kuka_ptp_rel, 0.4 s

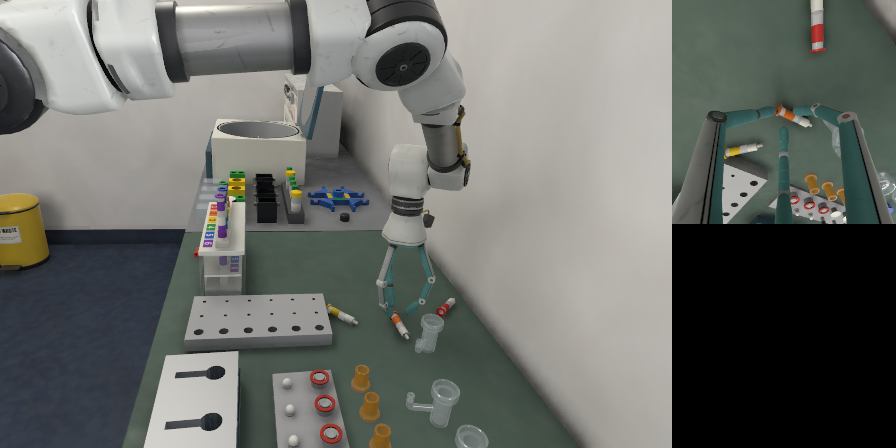R joints 12 103 -61 73 -61 54 -41, 244 -737 37, -10 -1 -99, -99 -10 10, 32, tips 0 -22 200, 20 11 200, -19 11 200. Torso joints 401. Base. Camera -460 -444 541, 89 -19 -40, -18 -98 8

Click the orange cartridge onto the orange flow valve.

PTP_REL {A1 -0.32, A2 -1.38, A3 -0.60, A4 -0.80, A5 0.14, A6 -1.35, A7 -0.38}
GRIP(31.9)
